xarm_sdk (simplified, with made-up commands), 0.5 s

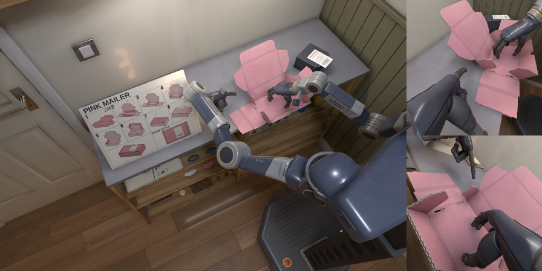R 537 -15 857, 1 0 -100, 87 50 1, 62, tips 15 7 124, 24 84 125, 7 84 125, -10 40 66, -21 39 60. L 578 228 885, -48 -22 -85, -66 72 19, 96, tips 17 31 114, 27 -144 96, 5 -40 64, -10 -37 59, -22 -38 55. Base. Camera -21 584 1961, 44 -17 -88, -43 -90 -4
right.set_servo_cartesian([536.8, -15.1, 856.9, 179.6, 0.0, 119.8])
right.set_gripper_position(549)
right.move_thumb(15.0, 7.3, 124.0)
right.move_index(23.6, 84.3, 125.3)
right.move_middle(6.6, 84.4, 124.8)
right.move_ring(-10.0, 39.9, 66.1)
right.move_little(-21.1, 39.3, 59.8)
left.set_servo_cartesian([578.2, 227.6, 885.4, 167.3, -29.4, -131.1])
left.set_gripper_position(850)
left.move_thumb(16.9, 30.7, 114.3)
left.move_index(26.9, -143.8, 96.4)
left.move_middle(5.4, -39.8, 63.8)
left.move_ring(-9.9, -37.4, 58.7)
left.move_little(-21.6, -38.3, 54.6)
base.move(0.0, 0.0, 0.0)

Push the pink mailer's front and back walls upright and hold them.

right.set_servo_cartesian([534.7, -16.1, 844.3, 180.3, 0.3, 119.8])
right.set_gripper_position(564)
right.move_thumb(14.4, 8.2, 124.3)
right.move_index(23.9, 87.1, 125.3)
right.move_middle(5.9, 86.4, 125.9)
right.move_ring(-10.1, 40.3, 65.7)
right.move_little(-21.6, 39.4, 59.2)
left.set_servo_cartesian([570.1, 176.4, 868.5, 164.8, -30.1, -125.4])
left.move_thumb(17.4, 31.8, 114.0)
left.move_index(27.0, -143.7, 96.6)
left.move_ring(-9.6, -37.4, 58.2)
left.move_little(-21.4, -38.3, 54.7)
base.move(0.1, 0.0, 0.0)
